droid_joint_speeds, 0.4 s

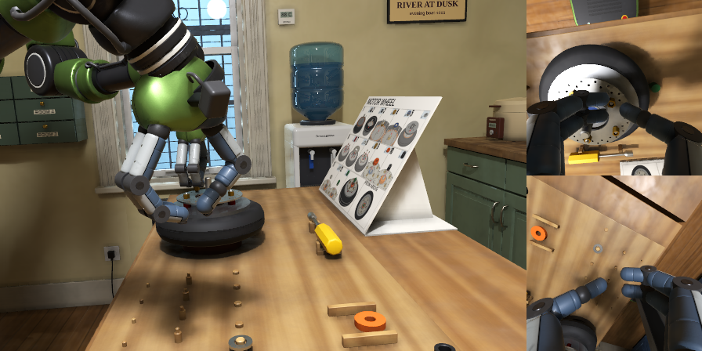R joints 33 -3 107 36 -86 119, 445 -382 169, 0 0 -100, -85 -52 0, 16, tips 0 -17 130, 12 16 131, -12 16 131. L joints -39 6 89 -38 -111 -72, 421 26 118, 0 0 -100, 21 98 0, 12, tips 0 15 128, 12 -14 130, -12 -14 130. Torso joints 837. Base. Camera 486 -800 284, 7 98 -18, 100 -8 -4

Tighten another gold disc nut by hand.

[0.00, 0.00, 0.00, 0.00, 0.00, 0.00, 0.87, 0.000, 0.000, 0.000, 0.000, 0.000, 0.000, 0.000, 0.000, 0.000, 0.00, 0.00, -0.04, 0.01, 0.03, 0.03, 0.91, 0.000, 0.005, 0.006, 0.000, -0.003, 0.004, 0.000, -0.006, 0.004, 0.000, 0.000, 0.000, 0.000]
